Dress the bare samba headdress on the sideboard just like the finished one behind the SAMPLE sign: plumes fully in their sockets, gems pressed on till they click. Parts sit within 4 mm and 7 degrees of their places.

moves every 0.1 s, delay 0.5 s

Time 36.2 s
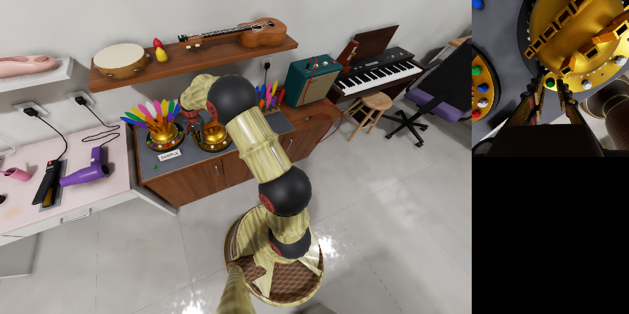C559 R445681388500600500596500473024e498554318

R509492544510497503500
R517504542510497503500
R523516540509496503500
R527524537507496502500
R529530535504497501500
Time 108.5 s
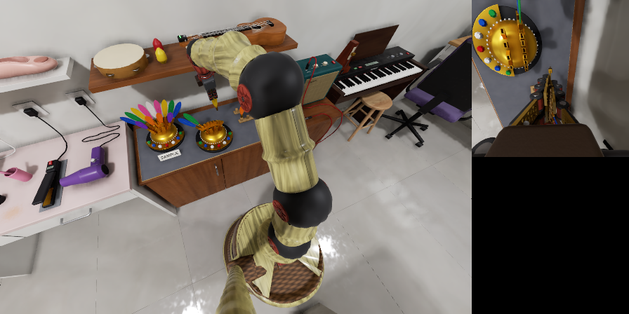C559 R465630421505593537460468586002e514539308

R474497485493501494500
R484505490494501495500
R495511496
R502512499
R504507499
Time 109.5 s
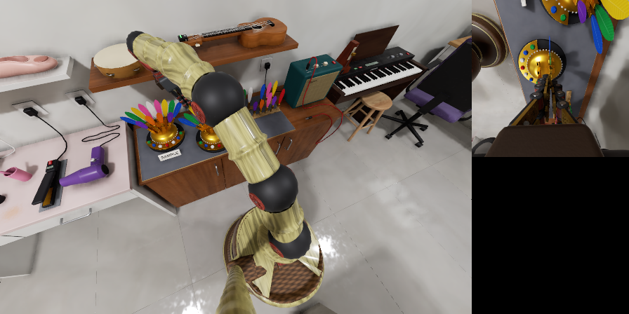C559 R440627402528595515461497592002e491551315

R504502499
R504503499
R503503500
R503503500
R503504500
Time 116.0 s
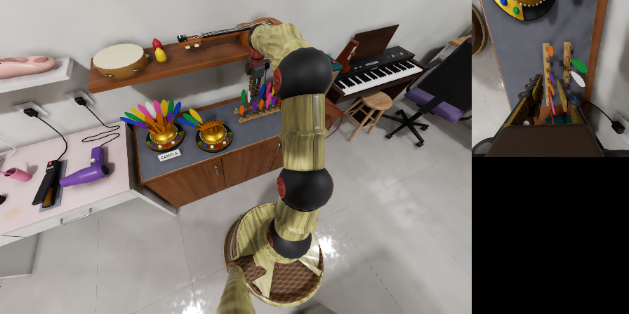C559 R523635440501598518461484591030e534545325

R511518510501500501500
R502517505
R498516501
R498513501
R499507500
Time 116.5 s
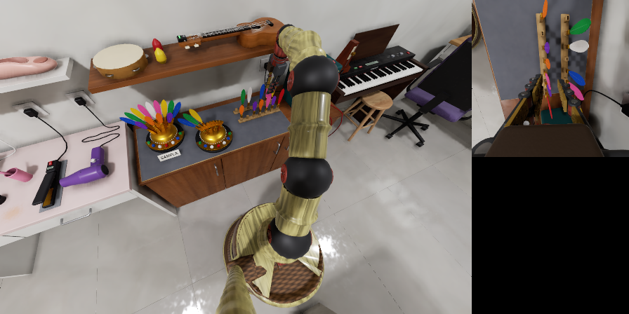C559 R546641453493598517462481591030e545555337

R499502499
hold
hold
hold
hold
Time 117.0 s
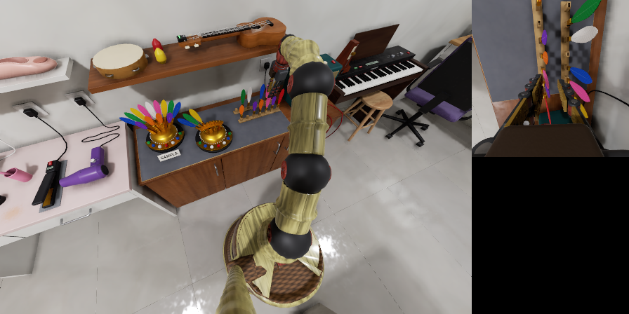C559 R549650456492598518462481590030e547561341

R498498499
R497498498
hold
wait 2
R500498499500500500470
hold
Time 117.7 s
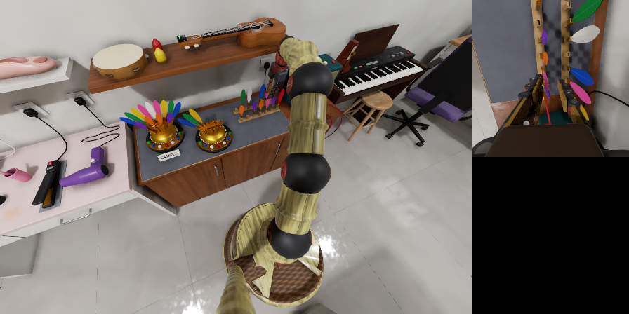C559 R549651457492598518462480590030e547561341

hold
R499498499
hold
hold
hold
hold
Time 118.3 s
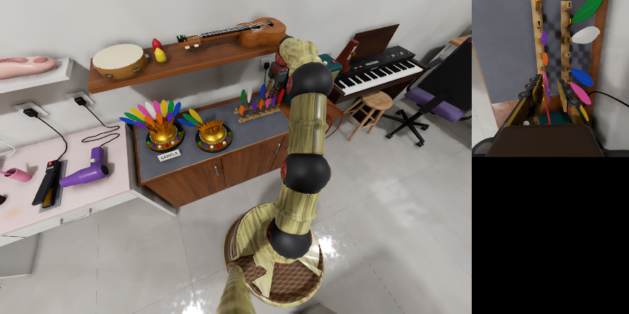C559 R549651456492598518462481590029e547561341

R499498499501500500500
hold
hold
hold
R499491501
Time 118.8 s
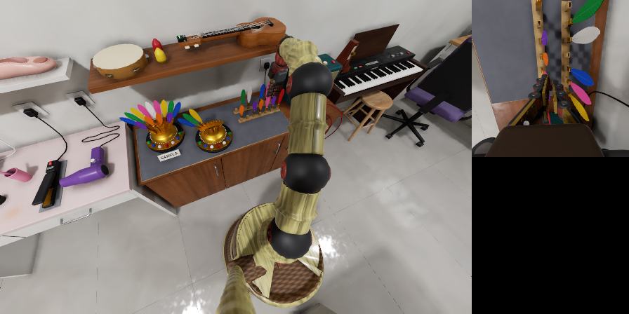C559 R549651456493598517462481590005e547561342

R499483501
R499476501
R498473499
R498472493503500500500
R498472484502500498500
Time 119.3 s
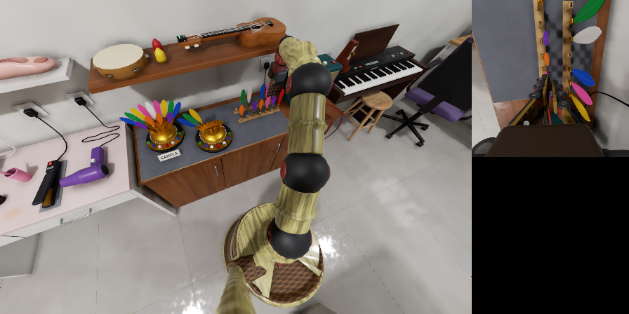C559 R549651456493598516462483591004e547562342

R493474471499501495500
R484478464497501493500
R472483465496500494500
R462486470497500495500
R455489475497500496500
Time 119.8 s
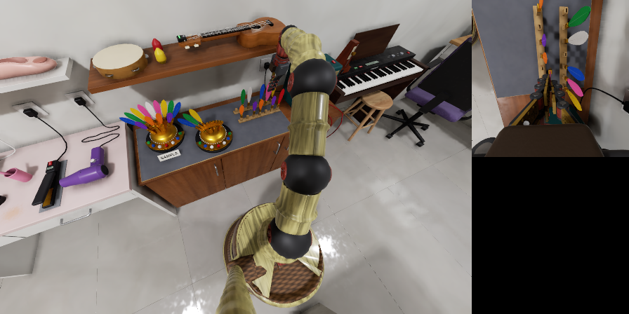C559 R549640454494598518462481590002e547558339

R452489478
R450489481498500499500
R450489481499500499500
R451490482499500499500
R451490481499500499500
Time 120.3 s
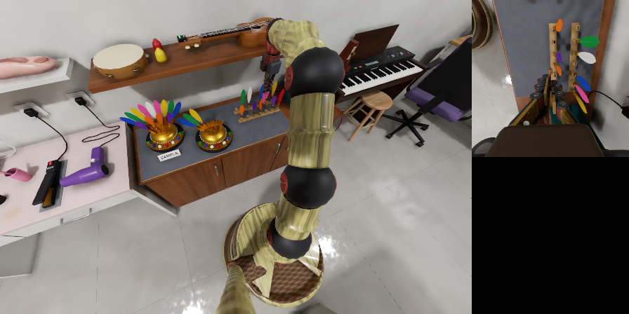C559 R536631438504599515461488591002e539546326

R451491481498500499500
R452491482499500499500
R452492482499500499500
R451492482499500499500
R451492482499500499500
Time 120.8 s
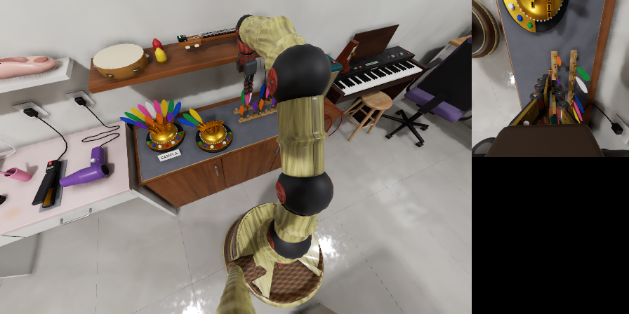C559 R510626428507599513461491592002e529541319

R452492482499500499500
R453493482
R452493483499500500500
R454495484499500499500
R458498485499501499500
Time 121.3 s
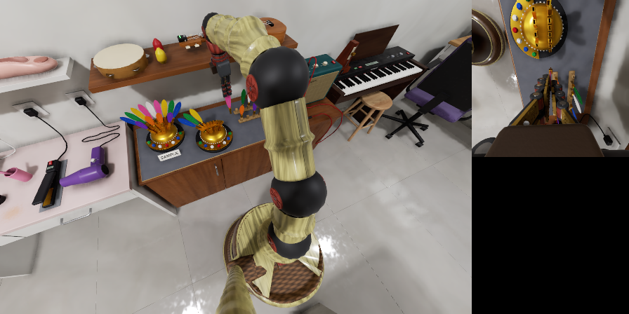C559 R483623419510599511461494592002e519541315

R468504488
R479508492499500500500
R491512496
R499512499
R502507500
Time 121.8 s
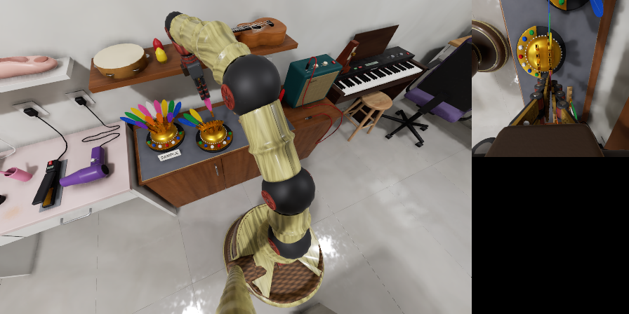C559 R456620409514599510461496592002e505544315

hold
hold
hold
hold
hold
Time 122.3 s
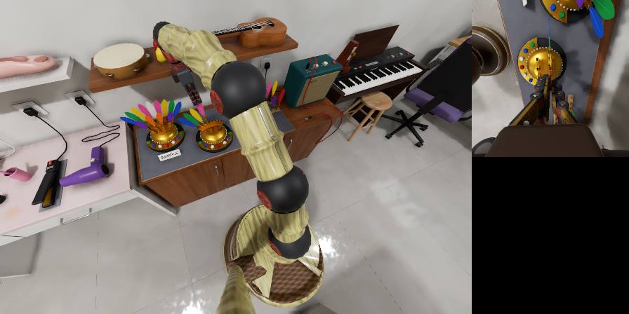C559 R450626407514599509461497592002e501547316

R503498499
R504498499
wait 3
R501499499
R501501499
R502503499
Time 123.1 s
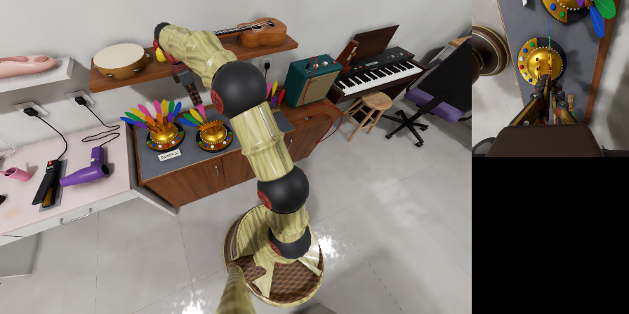C559 R450626407514599509461497592002e502547316

R502504499
R502504499
R502503500
R502503500
R502503500
R502504501
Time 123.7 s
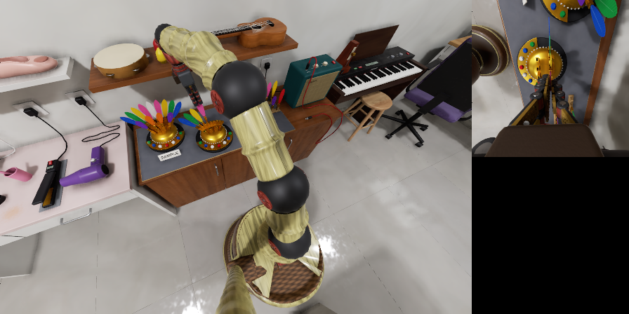C559 R450627407514599509461497592002e502547316

R502503501
R502504501
R502503501
R502504502
R502504501
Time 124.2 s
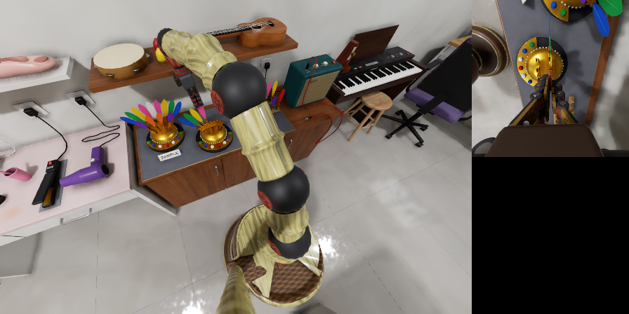C559 R451630407514599509461497592002e502547316

R502504501
R502504500
R502504500
R502504500
R502506500
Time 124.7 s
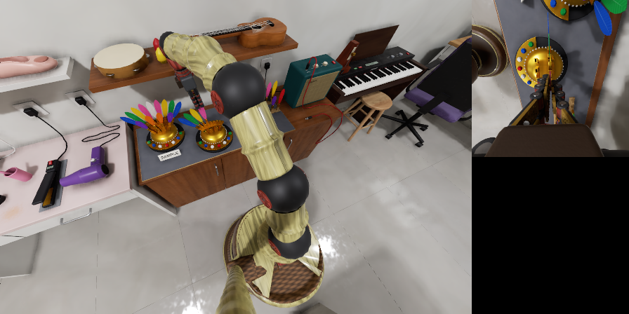C559 R451633408514599508461498592002e501548318

R501499500
hold
hold
hold
hold
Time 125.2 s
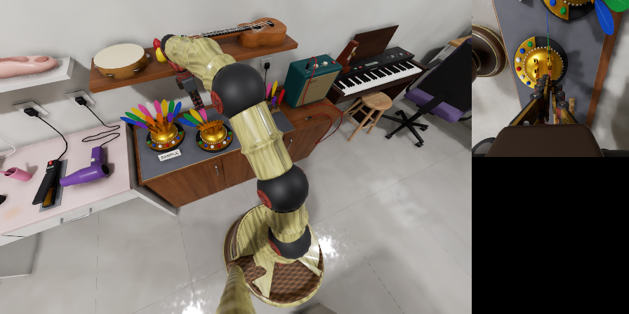C559 R451635409514599508461497592002e501549318

hold
R502499499501500500510
R502498499501500500509
hold
hold
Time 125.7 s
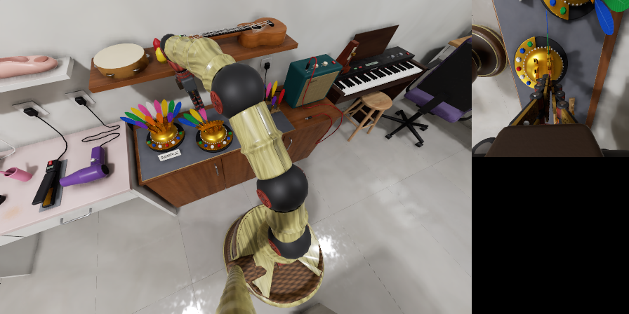C559 R451635409514599508461498592002e501549318

hold
hold
hold
hold
hold
hold
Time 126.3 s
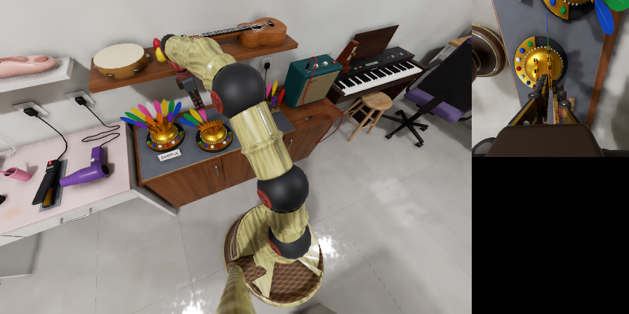C559 R451635409514599509461497592011e501549318

R500491499
R499484498500500500519
R499478498
R502478499501500501500
R511481503502499502500
R523487507504499503500
R536495514506500504500
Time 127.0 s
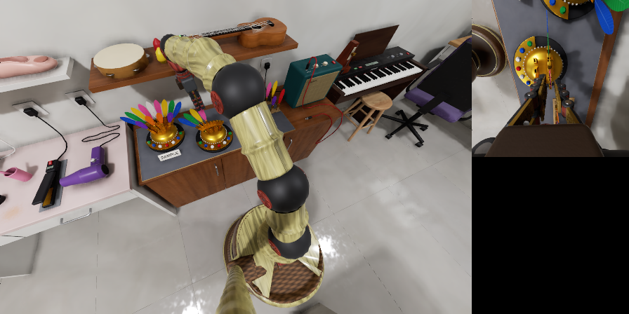C559 R451633408514599509461497592015e501548317

R544501519507500505500
R547504523507499506500
R547505525507499505500
R546506527507499505500
R545507529507499505500
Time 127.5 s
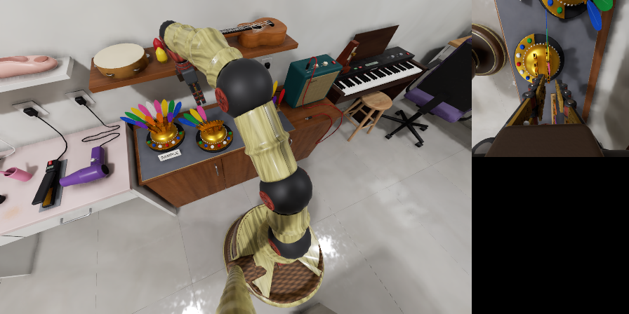C559 R455625410511599512460493592024e505544315

R545506529508500505500
R545507529508500505500
R545506528508499505500
R545506529507499504500
R545508529507500504500
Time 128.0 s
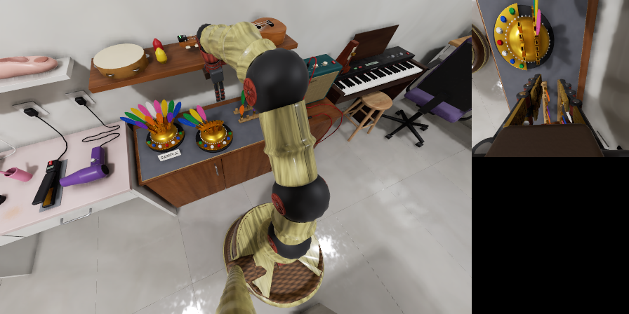C559 R478628423501597524461478589034e518540312

R545508529507500505500
R545508529508499505500
R544507530508499505500
R543508531507500505500
R543509531507500504500
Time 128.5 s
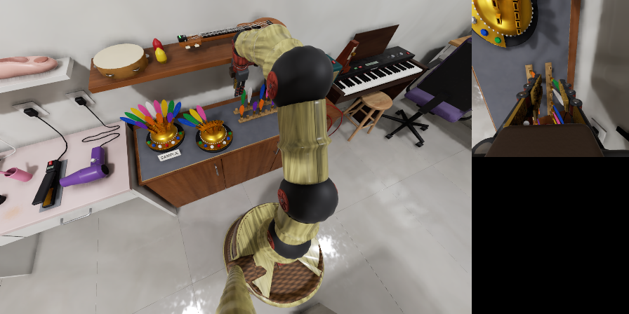C559 R503632441491592537462462585034e531541317

R541510530507500504500
R538511530507500504500
R530513527506500504500
R519515523505500503500
R506515518
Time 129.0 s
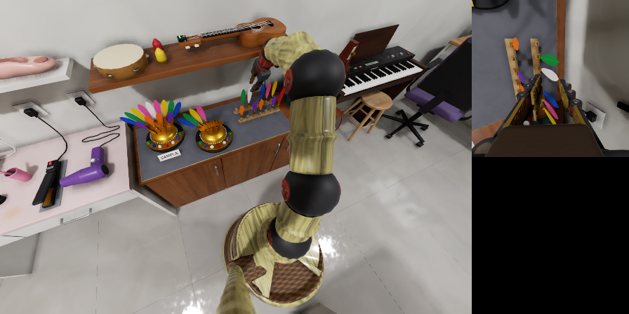C559 R527638458482586548466449579034e541548325

R497515513
R493513509
R494510506
R497504503
hold
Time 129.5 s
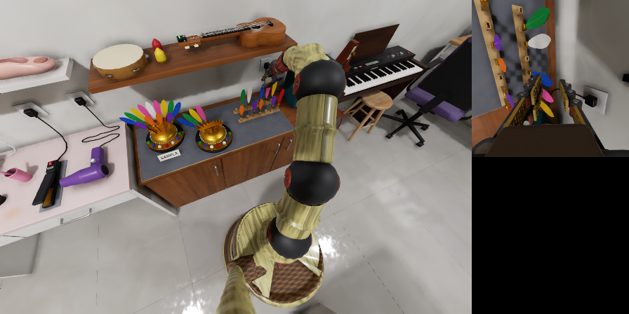C559 R542645471476580555469440574034e548556334

hold
hold
hold
R498499499
R497498498
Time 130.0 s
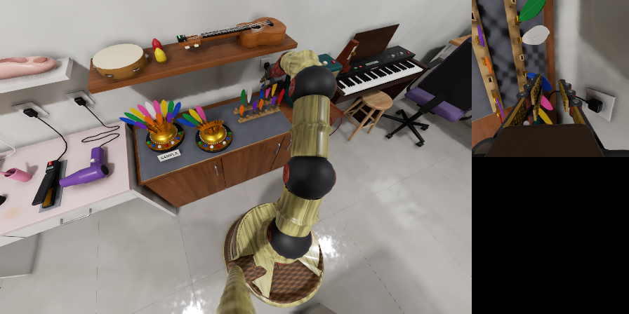C559 R541651477476580556469439573034e548562339

R498498498
hold
hold
R500497498500499500500
R501497498500499500466
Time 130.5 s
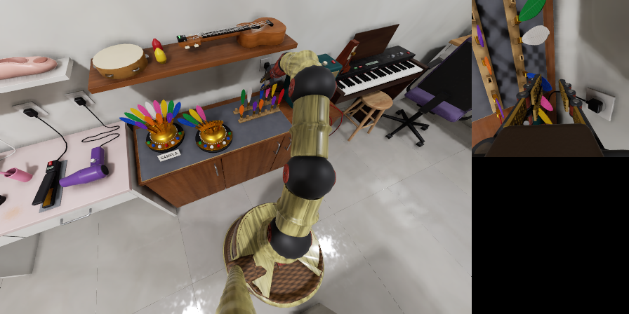C559 R540652477476580556469439573034e548562339

hold
hold
hold
hold
hold
hold
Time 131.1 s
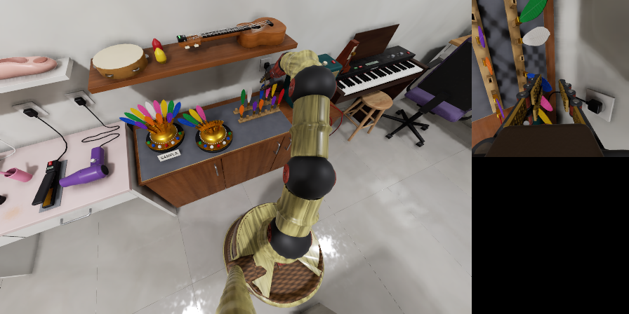C559 R540651476476580556469439573034e548562339

hold
hold
hold
hold
R499498500502500500500
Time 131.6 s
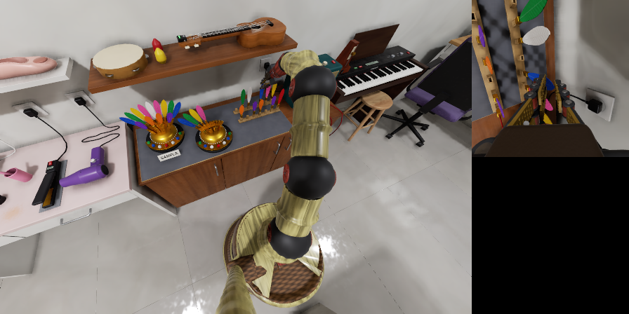C559 R540651476476580555469440573016e548562339

hold
hold
R499491501
R499483501
R499475501
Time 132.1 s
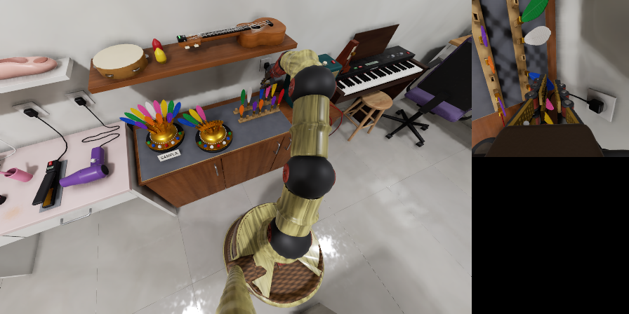C559 R541651476476581554468441574014e548562340

R499473498503500501500
R500477487500499502500
R501481476497498503500
R502482462492498503500
R499476454488497504500
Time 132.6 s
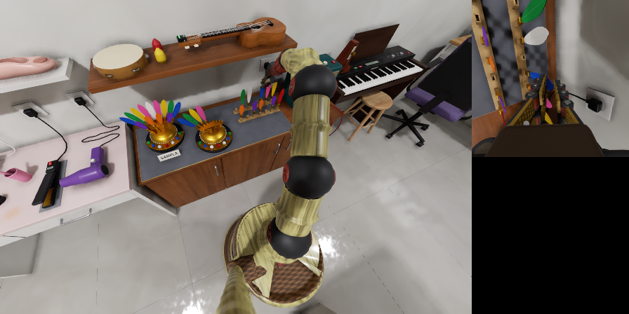C559 R541648476477582553468442575013e548561339

R493470454485497505500
R489469457483496505500
R486473459481496505500
R483477461481496506500
R480484463481496506500
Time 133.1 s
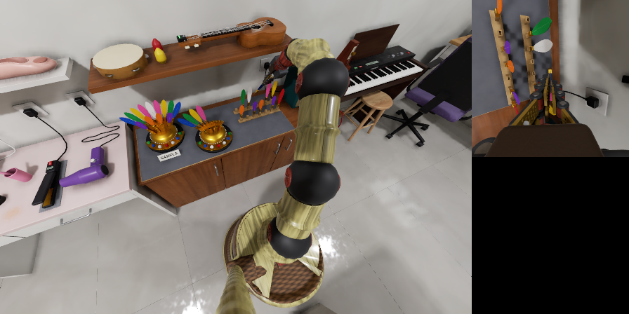C559 R541638464473585546468447579002e549554332

R476490465482495507500
R467501471483495508500
R458507478484496508500
R452513486484497509500
R450516492486497509500
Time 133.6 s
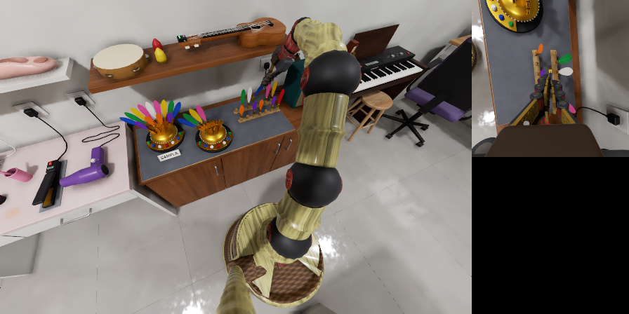C559 R535625442463591517467470590002e549548327

R455518494490498508500
R464518494494499506500
R477515493497499503500
R486511494
R494506497
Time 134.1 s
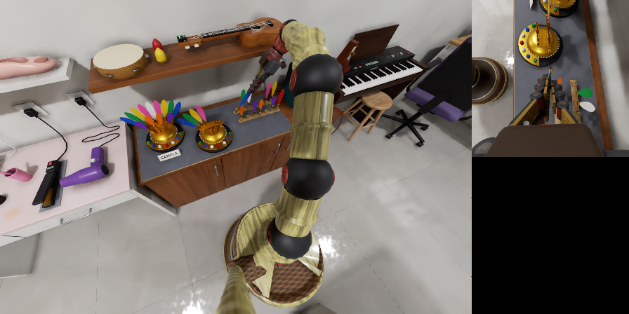C559 R515629431451586487463493593002e546553334

hold
R500499499
hold
hold
R499500498
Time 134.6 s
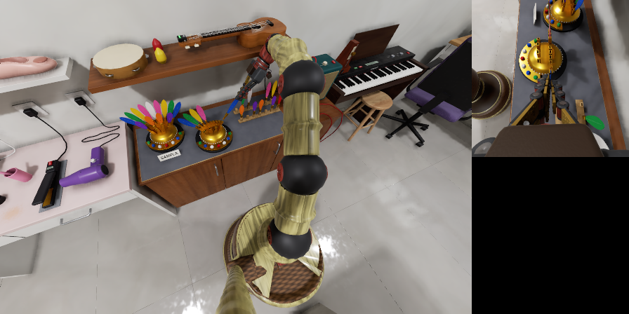C559 R502637428446581479461498592002e541559340

R498502497
R497503497
R497502497
R497502498
R497502498
R497503498
R497503498
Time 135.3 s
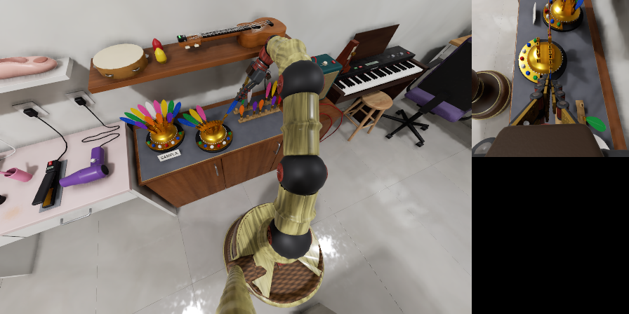C559 R501638428446581479462498592002e540559340

R497502499
R497502499
R496502499
R496503499
R497503499
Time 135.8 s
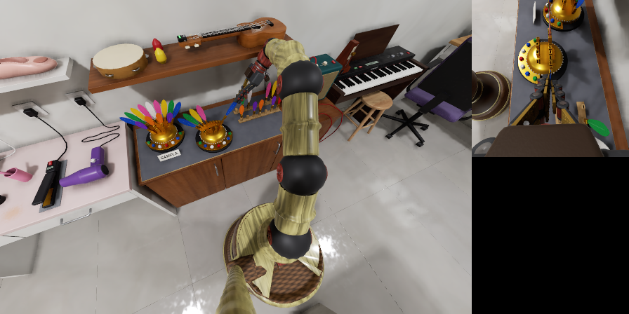C559 R499641427446581479462498592002e540559340

R497503500500501501500
R497502499
R497502499
R497502498
R497502498
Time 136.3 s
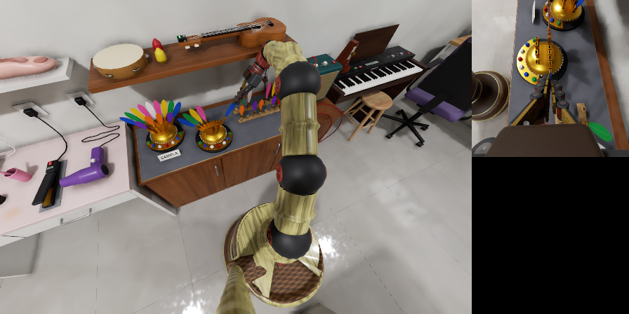C559 R498643428446581479461498592002e539560341

R497503497
R496505497
R499499499
hold
hold
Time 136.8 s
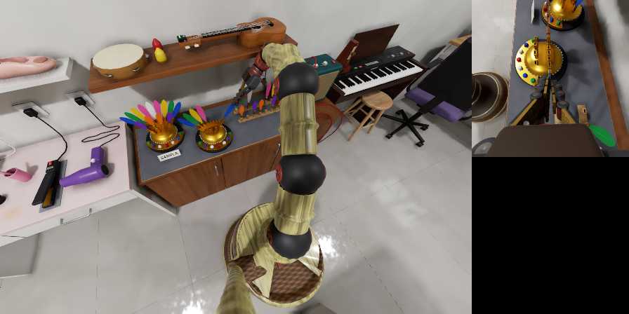C559 R496645428445581479462498592002e538561341

hold
hold
hold
R500499499500500500510
R500499499500500500509
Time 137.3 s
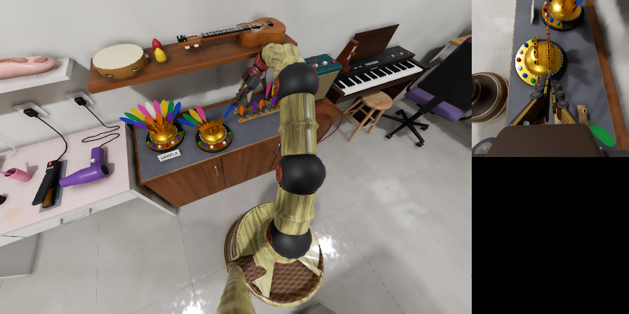C559 R496645428445581479462499592002e538561341

hold
hold
hold
hold
hold
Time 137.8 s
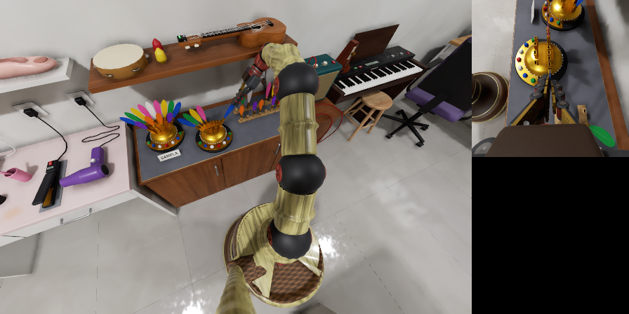C559 R496645428446581479462499592002e538561341

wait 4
R501498499
hold
hold
hold
R503493500
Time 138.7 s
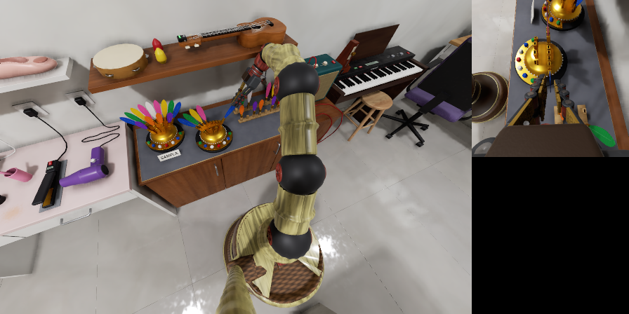C559 R496645428445581479462499592015e538561341

R507488502501500500519
R510487503503501499500
R510490503506501498500
R510494506510502496500
R510497510513503494500
R509499514515504493500
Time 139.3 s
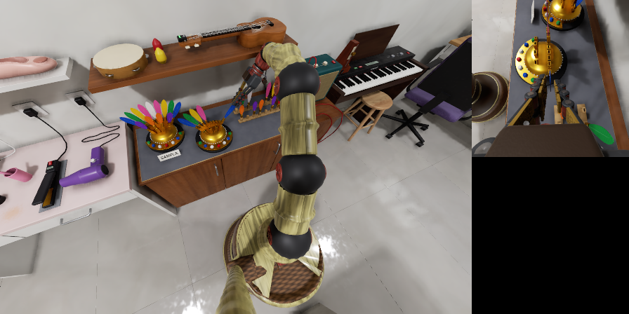C559 R498644428445581479462498592015e539561341

R508498518516504493500
R508497519517504493500
R508497520517504492500
R508498519517504492500
R508498520517505493500
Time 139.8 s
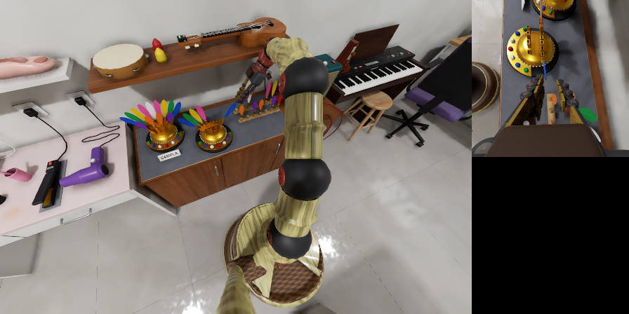C559 R503641434451587498465483592034e540554334

R508499520517505493500
R508499520517504493500
R506500520516504493500
R505502520514504494500
R502507519511503495500
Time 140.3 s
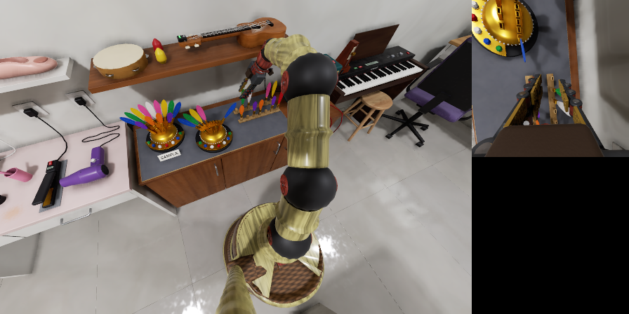C559 R507641444462589525468462587034e538549327

R500512518509502497500
R498515515505502498500
R496515511
R495512509501500500500
R497509506
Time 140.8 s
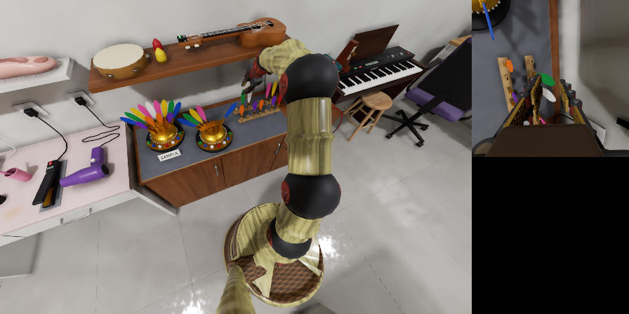C559 R511642455474582550468443576034e536547323

R499505503
hold
hold
hold
R500499499500500500466
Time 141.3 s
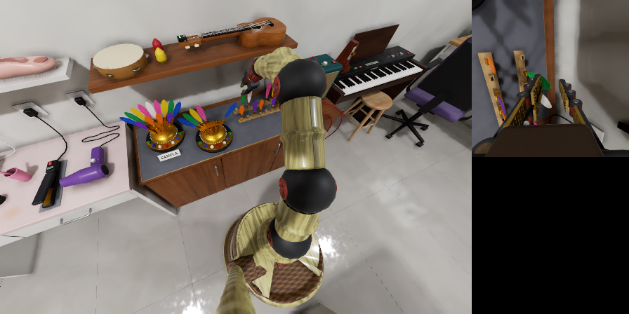C559 R509650462477580556468440573034e535552327

hold
hold
hold
hold
hold
hold
